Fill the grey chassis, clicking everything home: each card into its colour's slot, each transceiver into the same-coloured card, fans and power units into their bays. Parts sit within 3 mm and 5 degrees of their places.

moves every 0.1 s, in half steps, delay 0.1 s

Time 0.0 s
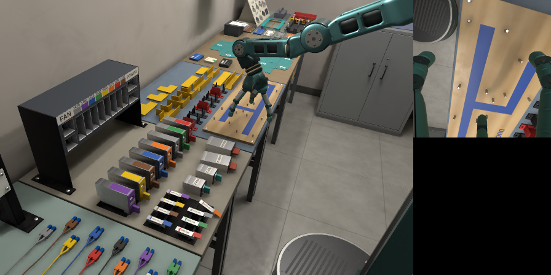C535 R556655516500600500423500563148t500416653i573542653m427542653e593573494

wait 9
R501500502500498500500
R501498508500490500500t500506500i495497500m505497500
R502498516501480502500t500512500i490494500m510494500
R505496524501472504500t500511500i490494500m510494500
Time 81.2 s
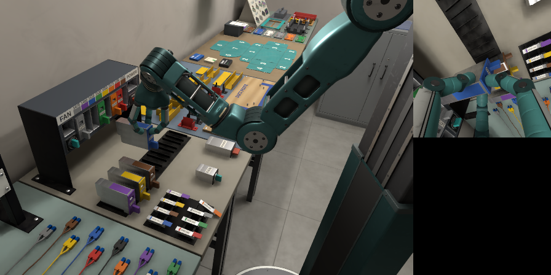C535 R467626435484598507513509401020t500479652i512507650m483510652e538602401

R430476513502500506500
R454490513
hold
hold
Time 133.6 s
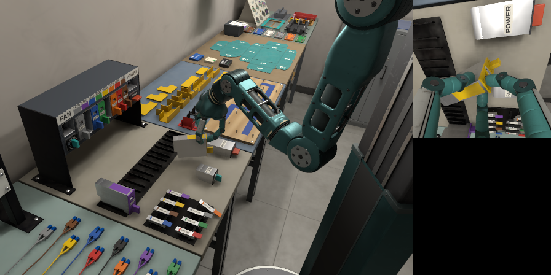C535 R509647458486599499552507415021t500479652i513507650m483510651e570610397

R415444478500526504500t500524487i476486483m529483480
R408450476500528504500t500526486i475485481m530482478
R408450476500530504500
R408450476500530506500i475485482
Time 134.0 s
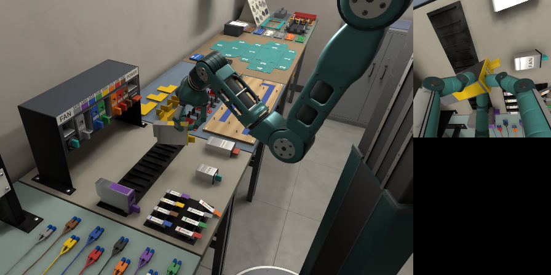C535 R492635454484599502535508407020t500479652i512507650m483510651e558608403

R411452478502528506500
R409456485501524504500
R412464494501520504500
R423476505499512503500
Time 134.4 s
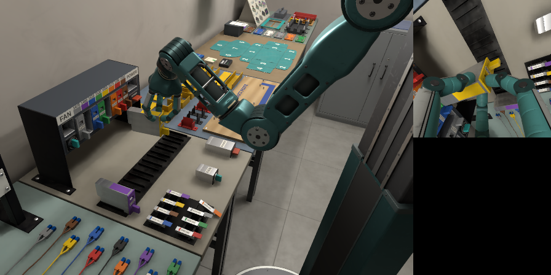C535 R473625450481598507515510402020t500479652i512507650m483510651e540602406

R443490513
R470496511501502502500
hold
R502498499i476486483m530482478
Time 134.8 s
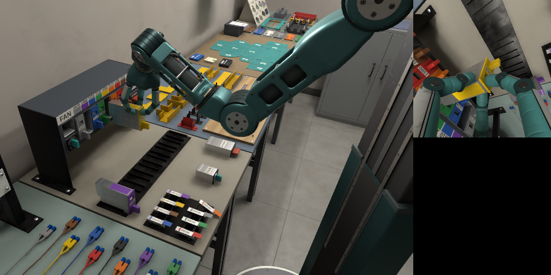C535 R460622451481598507510509401020t500479652i512507650m483510651e529595409

hold
hold
hold
R485500506501502502500
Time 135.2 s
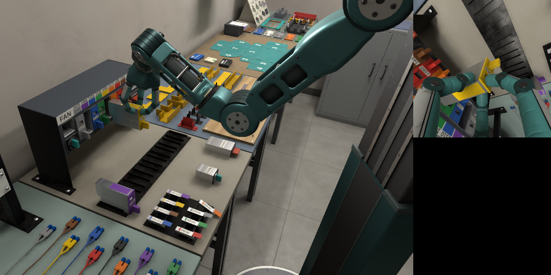C535 R461622451481598508509510401020t500479652i512507650m483510651e529595409

R474500510501504504500
R468498512501504502500
R468498512
R461498515
